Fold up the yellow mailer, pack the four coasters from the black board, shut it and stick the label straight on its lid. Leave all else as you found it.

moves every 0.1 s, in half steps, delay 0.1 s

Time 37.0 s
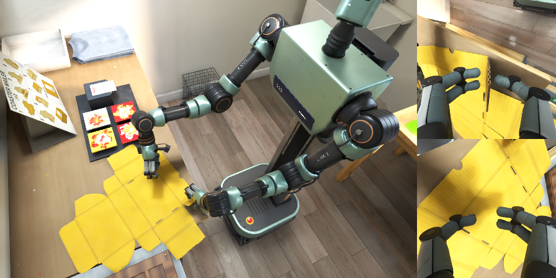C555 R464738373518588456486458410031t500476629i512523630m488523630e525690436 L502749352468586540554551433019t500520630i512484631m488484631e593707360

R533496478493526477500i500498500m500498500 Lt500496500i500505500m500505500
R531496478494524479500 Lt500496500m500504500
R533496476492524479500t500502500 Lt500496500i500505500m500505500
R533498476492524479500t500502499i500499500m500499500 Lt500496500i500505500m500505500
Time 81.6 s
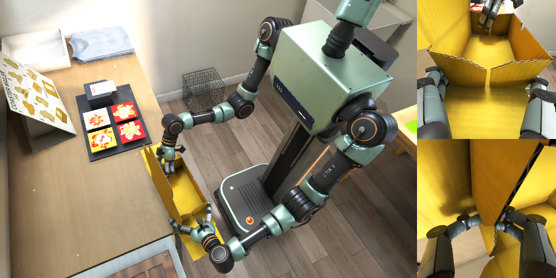C555 R469749379483585450554465423008t500487629i512511630m488512630e550706444 L499749337453543578586502551126t500584641i512423644m488424645e592701331

Rt500496501i500504500m500504500 Lm500514505
Rt500495501 L502500501t500490504
Rt500498500
R501496502t500499500i500502500m500502500 Lm500515505
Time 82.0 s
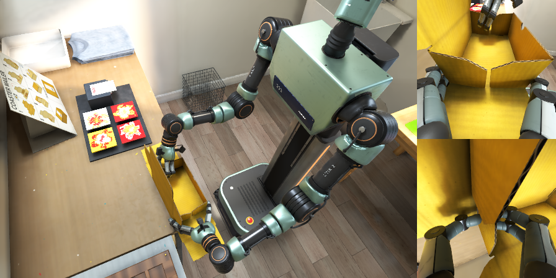C555 R468749379483585450554465423016t500483629i512515630m488515630e550706444 L499750337454542578586502551126t500584640i512423644m488424646e591701331

R498480499500498500500t500498500i500503500m500503500 Lt500490505
R493460496500494500500 L502500501m500514505
R490448495500492500500t500495500i500505500m500505500
R491446498500492500500t500498500i500502500m500502500
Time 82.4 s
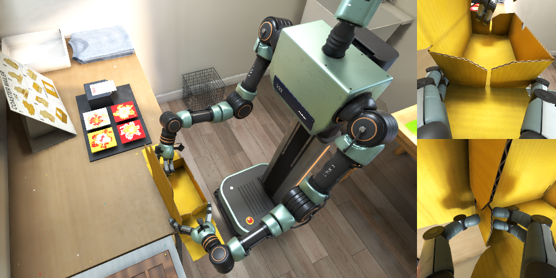C555 R467743378484585449557466425021t500480629i512518630m488518630e547705443 L499750337454542578586502551126t500584640i512423644m488424646e591701331

R495448506502496499500t500495500i500505500m500505500 L498498501500502500500
R498452515503500497500t500498500i500502500m500502500 L496498501501504502500
R498462536510504491500t500495500i500505500m500505500 L496498501501506502500
R497474561514506485500t500498500i500502500m500502500 L496498501500506500500
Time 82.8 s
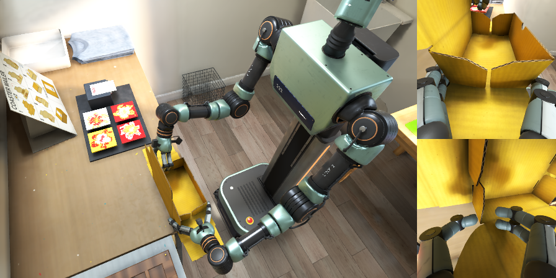C555 R466734382487587452556467424029t500476629i512522630m488522630e543703443 L498750337455542579587501548126t500584640i512423644m488424646e589699330

R496486585522508481500t500496500i500504500m500504500 L496498499498506501500
R493498598525510478500t500499500i500502500m500502500 L494498500498506501500
R491516596525508478500t500497500i500503500m500503500
R486534587521506479500 L500500500
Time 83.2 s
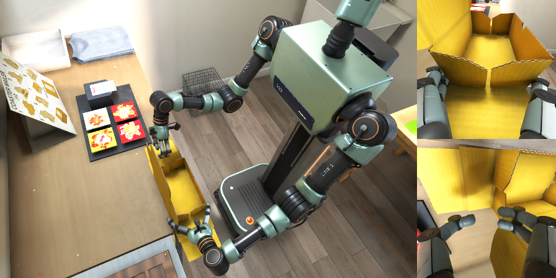C555 R465735403499595469546473416036t500473629i512526631m488526630e536702452 L497750337459542581589501545126t500584640i512423644m488425646e585697329

R483550584521504479500i500502500m500502500 L502502501501502502500
R481558576520502482500
R485544554515500487500
hold
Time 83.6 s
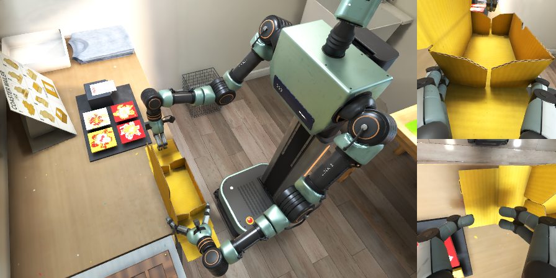C555 R462745416509597479542477412039t500472629i512527631m488528630e529699458 L497750337459542581590501545126t500585640i512423644m488425646e584696329

R501500504
R504498499500500500500
hold
hold
R502520506502502501500
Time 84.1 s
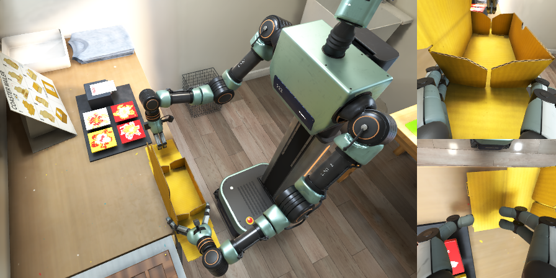C555 R462745416510597480542477412039t500472629i512527631m488528630e529699458 L497750337459542581590501544126t500584640i512423644m488425646e584696329

R504546513503504503500
R506552513502504501500
R504542507502504501500
R504522493502502501500
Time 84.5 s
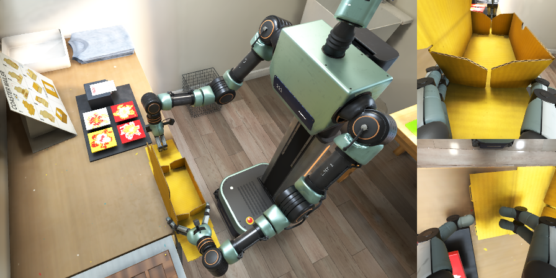C555 R462753418509598481540479411039t500472629i512527631m488528630e531700459 L497750337459542581590501544126t500584640i512423644m488424646e584696329

R510510483502500501500
R511500482t500499502
R507492490
R506488492
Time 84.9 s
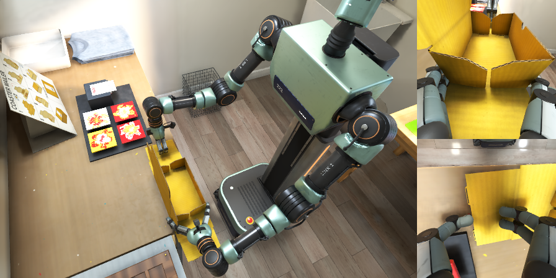C555 R463754416507598483540482410041t500469629i512527631m488528630e532701457 L497750337459542581590501544126t500584640i512423644m488424646e584696329

R505484494
R499486504t500504500
R494494516t500505499
R494508516
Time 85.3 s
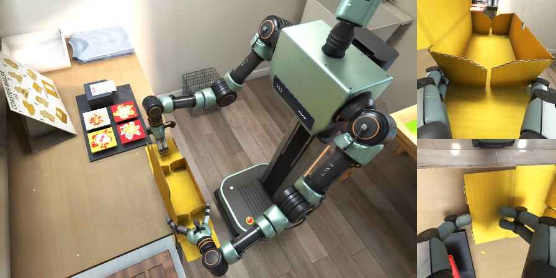C555 R463752416508598483540481410041t500470631i512527631m488528630e531700458 L497750337459542581590501544126t500584640i512423644m488424646e584696329

R498520509t500501499
R504514493
R510504483t500499500
R511498482t500499501
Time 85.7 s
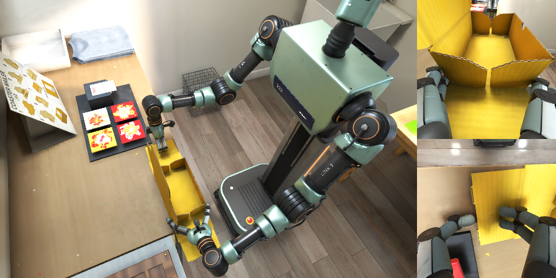C555 R462755417508598483540481410039t500472629i512527631m488528630e531700457 L497750337459542581590501544126t500584640i512423644m488424646e584696329

R507492490t500499501
R507486494498500499500
R507480494496500499500t500502500
R506474492495500497500t500503499
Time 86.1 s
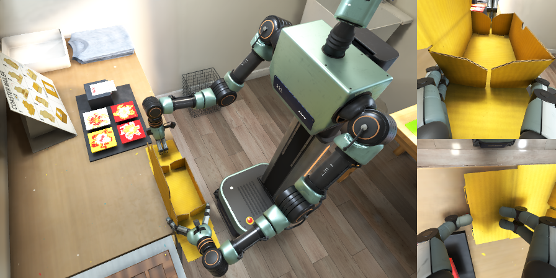C555 R463752416508598482540480410043t500468631i512527631m488528630e532701457 L497750337459542581590501544126t500585640i512423644m488424646e584696329

R506472492495500497500t500504499
R505472490t500505498
R507474488t500506498
R508474483t500507498
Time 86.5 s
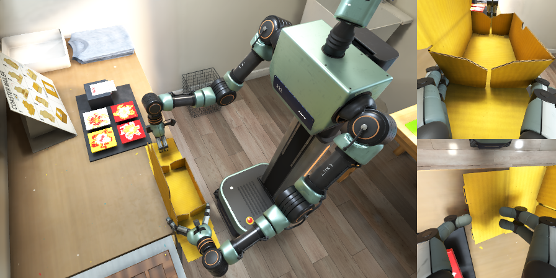C555 R463748415509598480539479411043t500468630i512527631m488528630e531700457 L497750337459542581590501544126t500585640i512423644m488424646e584696329

R511474480t500507498
R512474478498500499500t500508498
R514476475
R514478471488500495500t500507499
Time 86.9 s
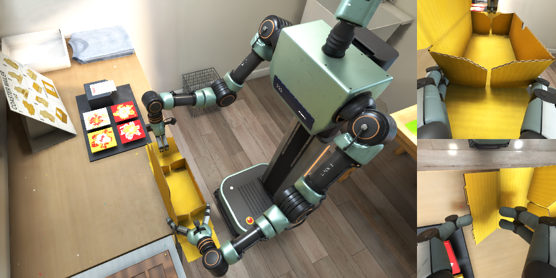C555 R465742411509598480539478411040t500471629i512527631m488528630e531700455 L497750337459542581590501544126t500585640i512423644m488424646e584696328

R518480468476500488500
R519486465468500484500
R518494463466498485500t500503502
R517496466469500488500t500501502
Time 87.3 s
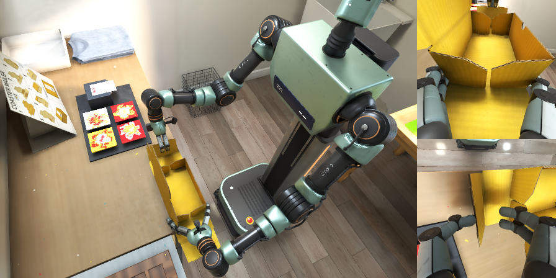C555 R468739404517591463537459417035t500475628i512528631m488528630e530700457 L497750337459542581590501544126t500585640i512423644m488424646e584696328

R516498468474500489500t500500501
R516504468478500490500t500499501
R514510471485500492500t500499500
R510514485502500499500t500499501
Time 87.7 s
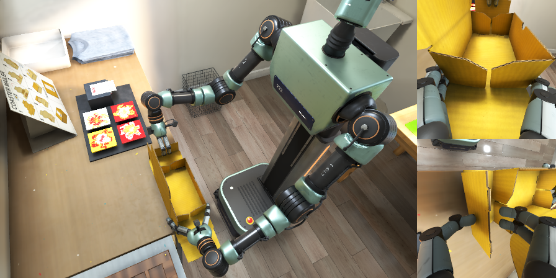C555 R470739399522584450534445423037t500474629i512528631m488528630e530700458 L497750337459542581590501544126t500585640i512423644m488424646e584696328

R502514501520500511500t500499500
R497522511532500516500t500499500
R496532516536500517500t500499500
R496542514533500513500
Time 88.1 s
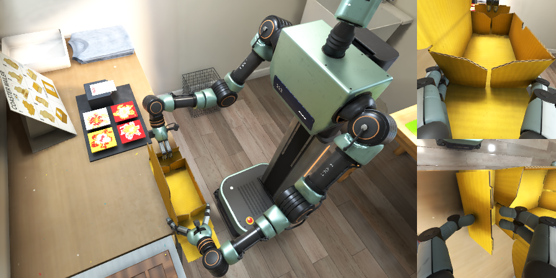C555 R470745400515593466537462415039t500471630i512528631m488528630e533701452 L497750337459542581590501544126t500585640i512423644m488424646e584696329

R498546509526500511500
R499542504517500510500
R502536501512500505500t500501500
R505524494
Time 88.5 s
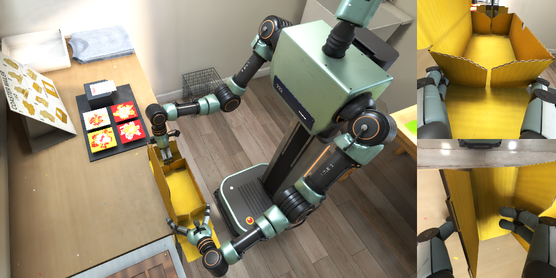C555 R469754401510597478539476411040t500470630i512528631m488528630e536701448 L497750337459542581590501544126t500585640i512423644m488424646e584696329

R506510486502500501500
R509500487
R506492492
R505484496t500503500
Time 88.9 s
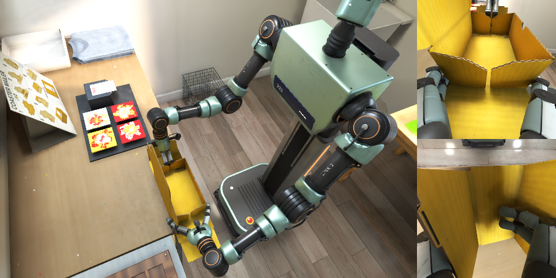C555 R470754400509598480539478411043t500468630i512528631m488528630e536701446 L497750337459542581590501544126t500585640i512423644m488424646e584696328

R505476494t500500501
R505474494t500502499i500497499m500497499
R504474493t500506498i500494498m500495498
R505472490498500499500t500509497i500493498m500493498
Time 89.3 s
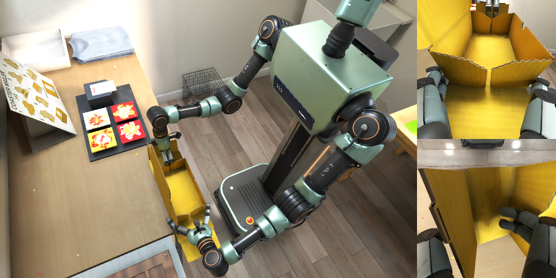C555 R470750399509597479539477411043t500467631i512526630m488527630e536701446 L497750337459542581590501544126t500585640i512423644m488425646e584696329

R507470490493498498500i500496499m500496499
R507468488486498496500t500503500i500505502m500504502
R508470485481500491500i500506502
R510470483478500488500
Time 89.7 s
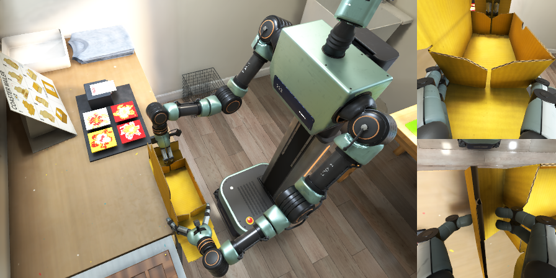C555 R471744397511596473539471413038t500469629i512524630m488524630e535701447 L497750337459542581590501544126t500585640i512423644m488424646e584696328

R510470483474500489500t500503500
R511474480471500488500t500505500
R512478478473500487500t500505500i500501500
R513482473478500490500
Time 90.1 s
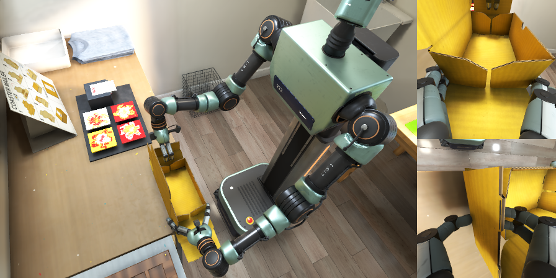C555 R472738394519588457536453419040t500470629i512527631m488527631e533700452 L497750337459542581590501545126t500585640i512423644m488424646e584696328

R516486470483500492500t500503501
R518492468488500495500
R516496468493500496500t500500503
R503482497490500495500t500498504
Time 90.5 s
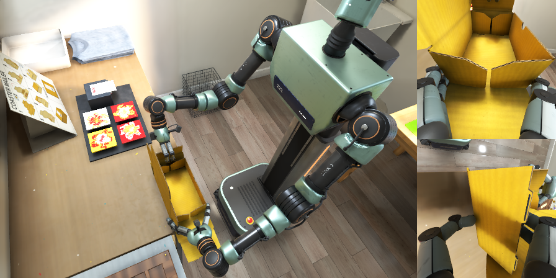C555 R475734388523583448533444424035t500476627i512528631m488527631e533700450 L497750337459542581590501545126t500585640i512423644m488424646e584696328

R485464536483500492500t500496505
R469458572483500492500t500496503
R459462595488500495500t500496501m500501500
R455478603498500499500t500497499
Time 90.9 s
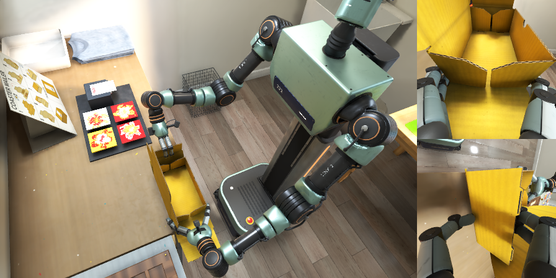C555 R472728396526576441531436430039t500472632i512528631m488527631e527699463 L497750337459542581590501544126t500585640i512423644m488425646e584696329

R457494602505500503500t500498498i500501500m500502500
R463518586510500505500t500500498
R472540567512498505500
R483536542509498504500
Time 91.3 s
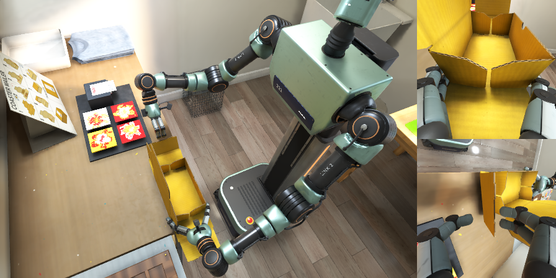C555 R463729416525579444532439428042t500470630i512529631m488529631e523695474 L497750337459542581590501544126t500585640i512423644m488425646e584696329

R494516516
hold
hold
hold
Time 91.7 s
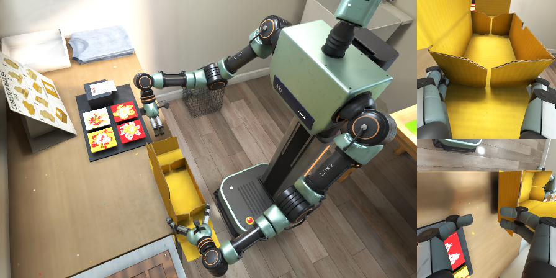C555 R461733419524581446533441426042t500470630i512529631m488529631e523695474 L497750337459542581590501544126t500585640i512423644m488425646e584696329

hold
R504498501
R506496500
hold
hold
